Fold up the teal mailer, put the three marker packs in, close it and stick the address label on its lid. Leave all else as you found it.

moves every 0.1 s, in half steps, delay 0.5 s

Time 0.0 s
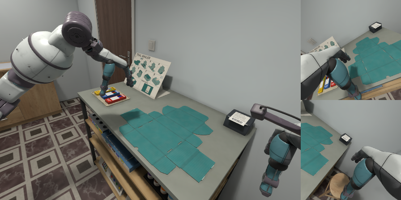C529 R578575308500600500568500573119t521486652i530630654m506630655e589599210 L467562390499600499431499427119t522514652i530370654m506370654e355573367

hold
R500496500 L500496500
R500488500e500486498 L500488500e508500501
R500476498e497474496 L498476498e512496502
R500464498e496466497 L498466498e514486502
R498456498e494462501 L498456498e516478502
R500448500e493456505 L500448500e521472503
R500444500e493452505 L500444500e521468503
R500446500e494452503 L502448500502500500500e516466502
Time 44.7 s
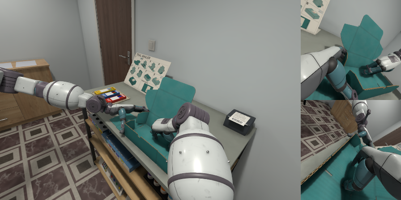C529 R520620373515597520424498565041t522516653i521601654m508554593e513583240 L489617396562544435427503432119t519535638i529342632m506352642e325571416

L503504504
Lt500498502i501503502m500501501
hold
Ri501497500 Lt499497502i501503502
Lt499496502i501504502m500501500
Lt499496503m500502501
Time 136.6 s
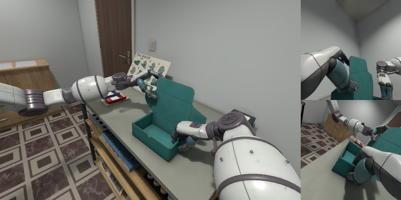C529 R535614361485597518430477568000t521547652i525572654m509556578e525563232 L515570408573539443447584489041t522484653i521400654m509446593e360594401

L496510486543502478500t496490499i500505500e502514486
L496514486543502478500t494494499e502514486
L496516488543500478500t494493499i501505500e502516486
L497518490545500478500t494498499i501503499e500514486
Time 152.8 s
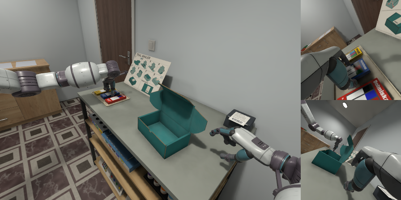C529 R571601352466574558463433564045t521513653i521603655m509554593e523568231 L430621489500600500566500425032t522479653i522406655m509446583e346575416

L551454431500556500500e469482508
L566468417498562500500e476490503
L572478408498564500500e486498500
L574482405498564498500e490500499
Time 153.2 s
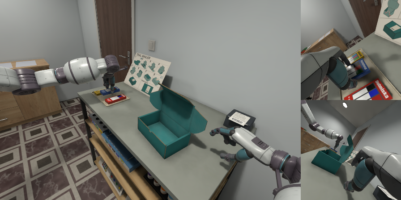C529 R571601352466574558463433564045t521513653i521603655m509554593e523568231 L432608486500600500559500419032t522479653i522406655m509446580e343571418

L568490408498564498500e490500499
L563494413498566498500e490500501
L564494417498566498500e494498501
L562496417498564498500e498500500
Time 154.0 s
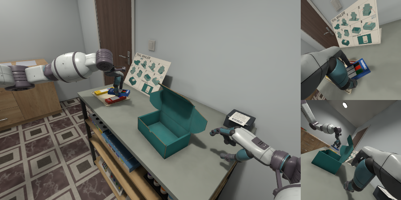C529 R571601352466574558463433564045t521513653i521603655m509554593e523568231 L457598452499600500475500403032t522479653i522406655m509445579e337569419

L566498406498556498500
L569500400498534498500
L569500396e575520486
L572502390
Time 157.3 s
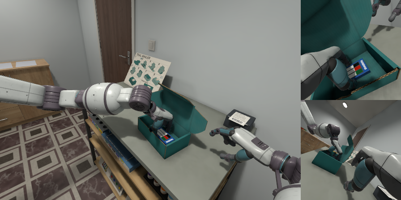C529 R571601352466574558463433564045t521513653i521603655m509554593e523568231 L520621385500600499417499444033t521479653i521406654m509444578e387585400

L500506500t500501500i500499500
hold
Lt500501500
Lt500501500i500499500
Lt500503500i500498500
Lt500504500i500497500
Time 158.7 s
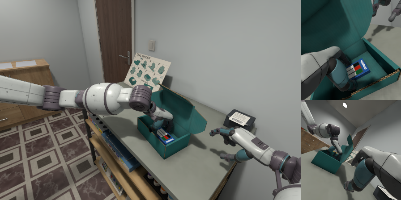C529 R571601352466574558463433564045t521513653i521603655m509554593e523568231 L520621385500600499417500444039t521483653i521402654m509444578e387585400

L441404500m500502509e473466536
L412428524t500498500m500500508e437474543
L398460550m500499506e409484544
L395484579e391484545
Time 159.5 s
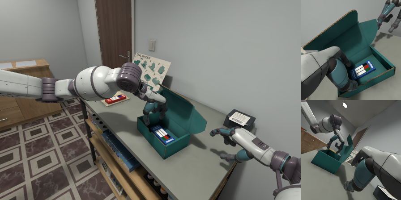C529 R571601352466574558463433564045t521513653i521603655m509554593e523568231 L504598389501600500417501444039t521483653i521402654m509446591e376577410

L432502610500492500500e418474519
L439500599500474500500
L443502588500452500500
L448502578500436500500
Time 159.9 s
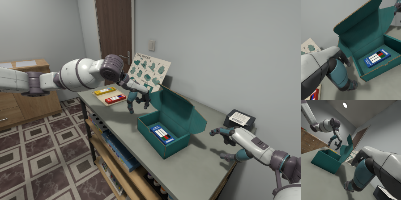C529 R571601352466574558463433564045t521513653i521603655m509554593e523568231 L486597409500600500417500444039t521483653i521402654m509446593e354573417

L450502575500432502500
L451504575500432502500e508502499
L453506575502432502500e514502498
L453508573502432502500e520504497
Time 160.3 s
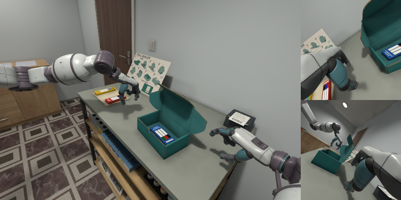C529 R571601352466575558463433564045t521513653i521603655m509554593e523568231 L473597430500600499428500430039t521483653i521402654m509446593e341569419

L455508569502432502500e526508497
L454508567502432502500e530508498
L458508564500432502500e536506497
L460508564500432502500
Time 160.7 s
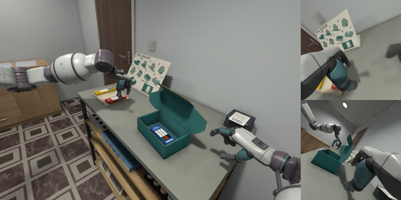C529 R571601352466574558463433564045t521513653i521603655m509554593e523568231 L462598446501600499469499405039t521483653i521402654m509446593e341570419

L460508562502432502500e544500498
L467510553502436502500e529456520
L472508546500444502500e514410543
L475502538500456502500e508404541
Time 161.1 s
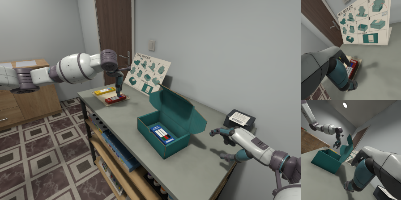C529 R571601352466575558463433564045t521513653i521603655m509554593e523568231 L453599460501600499516499401039t521483653i521402654m509446593e345572418

L483504520500474502500e505446522
hold
hold
hold
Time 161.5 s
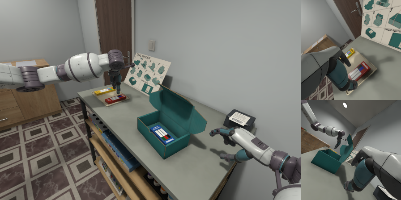C529 R571601352466574558463433564045t521513653i521603655m509554593e523568231 L446601472501600500557499418039t521483653i521402654m509446593e351563422

hold
hold
L502524498
L502548498
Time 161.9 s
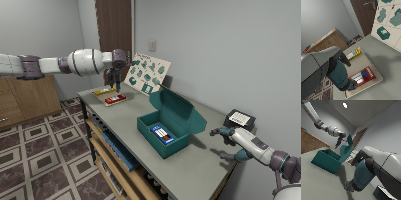C529 R571601352466574558463433564045t521513653i521603655m509554593e523568231 L443601474500600500566500425039t521483653i521402654m509446593e351556425

L500568498500498500500
L500564500
L498558500
L496544503e497510496
L493528507
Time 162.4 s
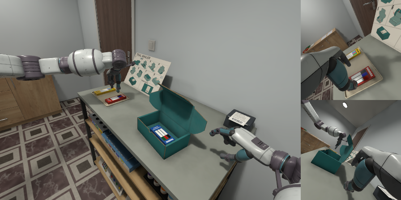C529 R571601352466574558463433564045t521513653i521603655m509554593e523568231 L444604474500600500566500425039t521483653i521402654m509446593e351559424

L491512511
L489508511
L491506509
L493506507
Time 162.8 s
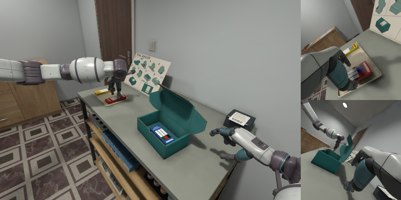C529 R571601352466575558463433564045t521513653i521603655m509554593e523568231 L444617474500600500567500425039t521483653i521402654m509446593e351563422

L496508503
hold
hold
hold
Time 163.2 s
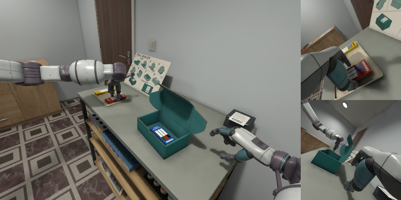C529 R571601352466574558463433564045t521513653i521603655m509554593e523568231 L442620476500600500567500425039t521483653i521402654m509446593e350563422

hold
Lt500496500i500504500
Lt500495500i500505500
hold
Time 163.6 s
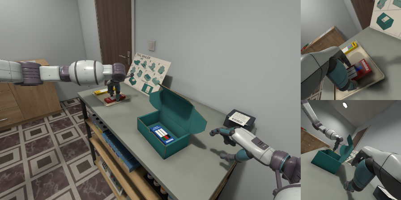C529 R571601352466574558463433564045t521513653i521603655m509554593e523568231 L441621476500600500567500425039t521483653i521402654m509446593e350563422

Lt500496500i500505500
Lt500496500
Li500504500
L502504500t500499500i500502500
Lt501495499i501505499m500500498
Lt501491499i501509499m500501496
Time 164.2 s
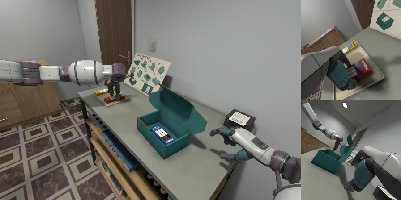C529 R571601352466574558463433564045t521513653i521603655m509554593e523568231 L441621476500600500567500425033t521479653i521405654m509446593e350563422

Lt501490499i501510499
Lt501490499i501511499m500500496
Lm500500496
Lt500490499m500500496
Lm500500496
L500488500
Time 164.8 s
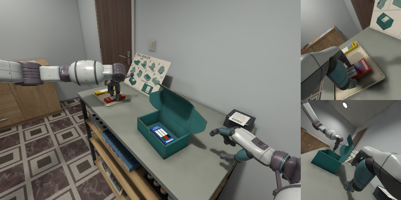C529 R571601352466574558463433564045t521513653i521603655m509554593e523568231 L441621476500600500567500425029t521477653i522407654m509446589e350563422

L500462498m500500496
L505434491500508500500
L510420481500520500500
L521428463500538500500m500499498e476466513
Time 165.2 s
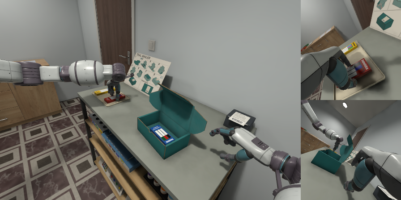C529 R571601352466574558463433564045t521513653i521603655m509554593e523568231 L441621476500600500567500425029t521477653i522408654m509446584e350563422

L534446449500552500500e471468512
L546464437498562500500e473478510
L551476429498564500500e478488505
L555480426500564500500e482490504
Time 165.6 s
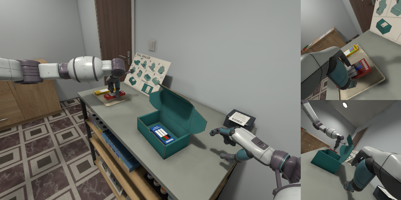C529 R571601352466574558463433564045t521513653i521603655m509554593e523568231 L442610475500600500562500421029t521477653i522408654m509446581e348560423

L555482426500564498500e482488502
L549490429498566500500
L545492431498566498500
L546496433498564498500
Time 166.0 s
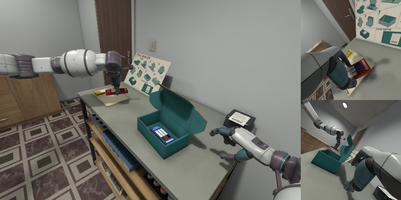C529 R571602352466575557463433564045t521513653i521603655m509554593e523568231 L450601463499600500525500403030t521477653i522408654m509445579e343555425

L546498433498564498500
L548496433500564498500e492492503
L547496431500564498500e497490504
L549498427498564498500e506494501
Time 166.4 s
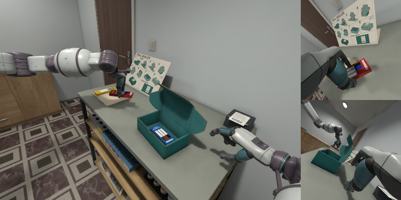C529 R571601352466574558463433564045t521513653i521603655m509554593e523568231 L461598448499600500479500402030t521477653i522408654m509445579e340553426

L552498424498560498500e516500500
L557500416498544498500e538508499
L563504401498522498500e564520494
L570502392e585528489
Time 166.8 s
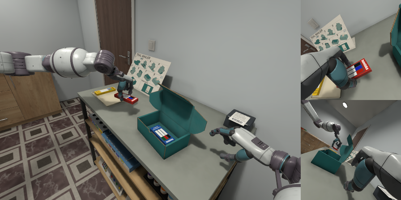C529 R571601352466574558463433564045t521513653i521603655m509554593e523568231 L470597434499600501439500421030t521477653i522408654m509445579e339552426

L572498390e595526483
L575504395t501489499m500499499e602526478
L584502404e609522473
L586506420e607518470
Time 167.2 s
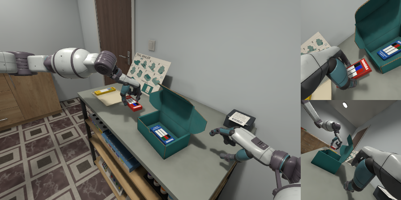C529 R571602352466575557463433565045t521513653i521603655m509554593e523568231 L481597417499600500417500444030t521477653i522408654m509445579e346553426

L582510435e597516469
L559504458e566508477
L526502480
hold
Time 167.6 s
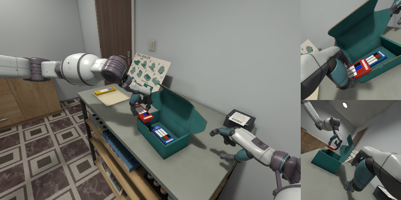C529 R571601352466574558463433564045t521513653i521603655m509554593e523568231 L497597395500600500417500444030t521476654i522408654m509444578e367558422

hold
hold
hold
hold
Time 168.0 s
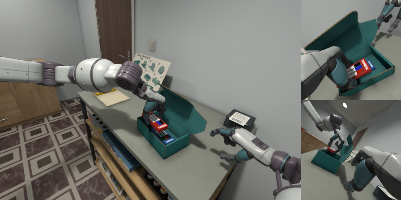C529 R572602352466574558463433564045t521513653i521603655m509554593e523568231 L510599385499600500417500444030t521476654i522408655m509444578e382560417

hold
L504500499
L525506493
L547516486
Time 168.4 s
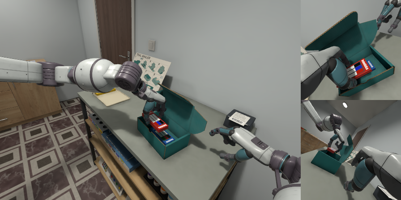C529 R571601352466574558463433564045t521513653i521603655m509554593e523568231 L509599386500600500417500444030t521476654i522408655m509444578e381561417

L551542487
L540562497
L523566505e510524485
L511554507e501518490
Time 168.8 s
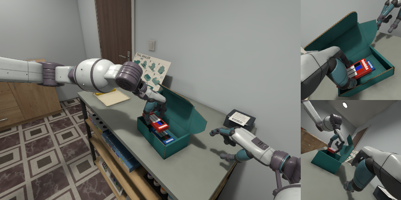C529 R571601352466575558463433564045t521513653i521603655m509554593e523568231 L511599385500600500417500444030t521476654i522408655m509444578e383561416

L505542505e497514492
L500534500
L500520500
hold
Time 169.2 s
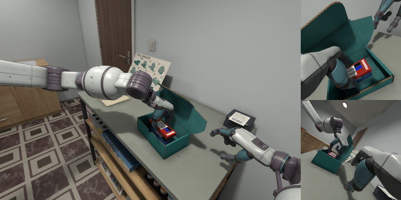C529 R572602352466574558463433564045t521513653i521603655m509554593e523568231 L519610383499600500417499444030t521476654i522408655m509444578e389565412

hold
hold
L500500500
hold
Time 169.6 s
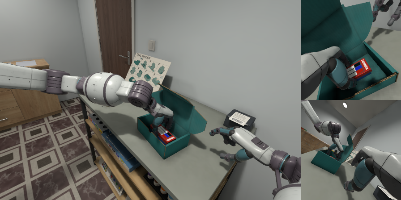C529 R571601352466574558463433564045t521513653i521603655m509554593e523568231 L520616384500600500417500444030t521476654i522408654m509444578e389568410

hold
hold
L500500500
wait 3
Lt502490498
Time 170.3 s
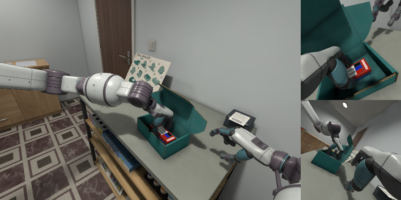C529 R571601352466574558463433564045t521513653i521603655m509554593e523568231 L520616384500600500417500444030t521476654i522408655m509444578e389568410

L500502500t501495499i501505499
L500506500t499500500i500499500
Lt500501500
hold
Lt500501500i500499500
Lt500501500
Lt500503500i500497500
Lt500503500
Lm500501504
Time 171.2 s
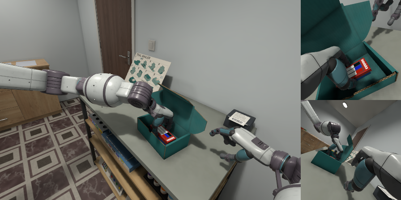C529 R571601352466574558463433564045t521513653i521603655m509554593e523568231 L520617384500600500417500444033t521478653i522406655m509444578e389568410

Li500501500m500501507
L500496502i500501500m500500507
L500488500t501500500m500500508
L498462498m500500507
L491432495m500501506
L464418501m500500503e481464527
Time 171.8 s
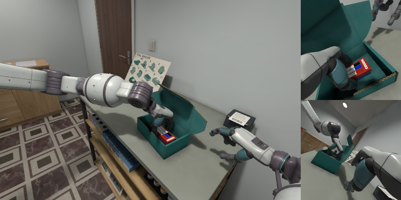C529 R571601352466574558463433564045t521513653i521603655m509554593e523568231 L520617384500600500417500444037t521481653i521403655m509445580e389568410

L427426510t500499500e444466538
L400446536e411472544
L391468561e391478543
L396490584e382480538
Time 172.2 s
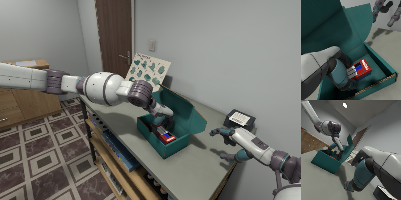C529 R571601352466574558463433564045t521513653i521603655m509554593e523568231 L520612384500600500417500444036t522481653i522404655m509445590e389566411

L408498599e383478532
L420500608e390472525
L424502613e398472520
L427500615500494502500e409474512
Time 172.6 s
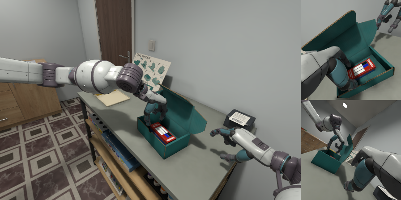C529 R571601352466574558463433564045t521513653i521603655m509554593e523568231 L505598388501600501417501444036t522481654i522404655m509446592e373560420

L426502613500482502500e418478507
L426500611500466500500e432480503
L426502611500452500500e444486501
L426504609500442500500e456492500
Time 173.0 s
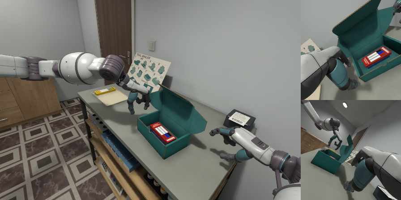C529 R571601352466574558463433564045t521513653i521603655m509554593e523568231 L486597408500600500417500444036t522481654i522404655m509446592e350555425

L424502609500438500500e466492501
L424504609500436502500e474492499
L422504611500436502500e482494498
L423502607502436502500e488494500
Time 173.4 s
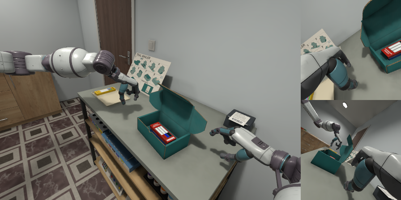C529 R571601352466574558463433564045t521513653i521603655m509554593e522568231 L471597432500600500428500431036t522481654i522404655m509446592e335551426

L421506607502436502500e494498501
L421508605502434502500
L421506607502434502500
L419508606502434502500e514498502
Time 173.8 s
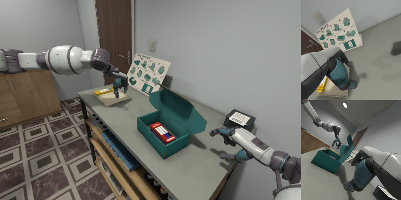C529 R571601352466574558463433564045t521513653i521603655m509554593e523568231 L455598454500600499464499407036t522481654i522404655m509445592e328549426

L417510604500432502500e521496503
L418508600500432502500e527498503
L422510595502436502500e533502504
L443508568502452502500
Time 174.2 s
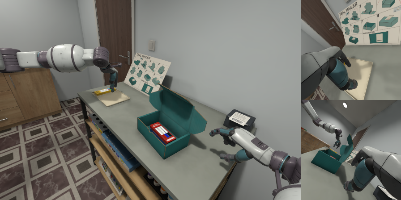C529 R571601352466574558463433564045t521513653i521603655m509554593e523568231 L439599476501600499509499400036t522481654i522404655m509445592e327549426

L472506532502476502500
hold
hold
hold
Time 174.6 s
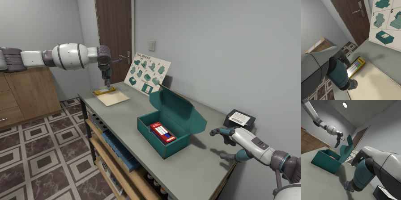C529 R571601352466574558463433564045t521513653i521603655m509554593e523568231 L422600498501600499553498415036t522481654i521404655m509445592e332548427

hold
hold
L502524502
L502548500500498500500
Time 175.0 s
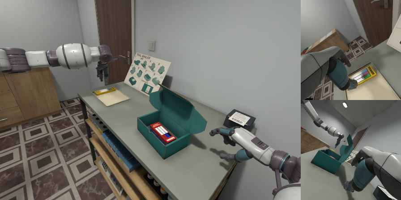C529 R571601352466574558463433564045t521513653i521603655m509554593e523568231 L416601504500600500566499425036t522481654i522404655m509445592e334549427

L502568498
L502566500500498500500
L502558498500498500500
L503544496
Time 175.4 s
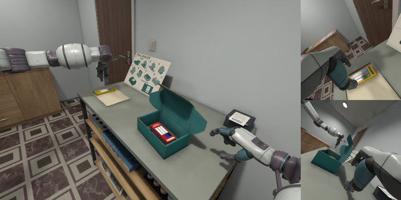C529 R571601352466574558463433564045t521513653i521603655m509554593e523568231 L417601504500600500566500425036t522481654i522404655m509445592e334549427

L507526493
L509514491e504500499
L509506489
L509504491
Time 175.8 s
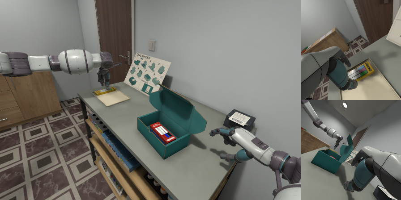C529 R571601352466574558463433564045t521513653i521603655m509554593e523568231 L417615504500600499567500426036t522481654i522404655m509445592e336555425

L505508493
L502508498
L500506500
hold
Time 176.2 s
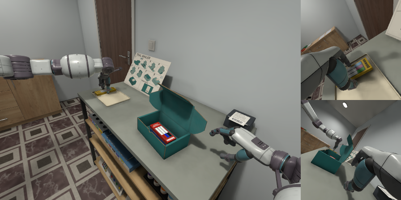C529 R571601352466574558463433564045t521513653i521603655m509554593e523568231 L419620502500600500567500426036t522481654i521404655m509445592e337556424

Li500499500
hold
hold
Lt500497500i500503500
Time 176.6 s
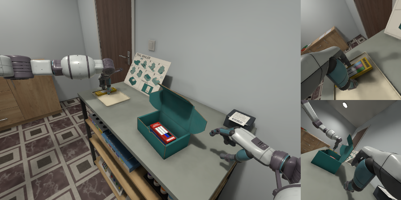C529 R571601352466574558463433564045t521513653i521603655m509554593e523568231 L419621501500600500567500426036t522481654i521404654m509445592e337557424

Lt500495500i500505500
hold
Lt500495500i501505500
Lt500495500i501505500
hold
L500504500t500499499i500501500
Lt500495499i500505499m500500499
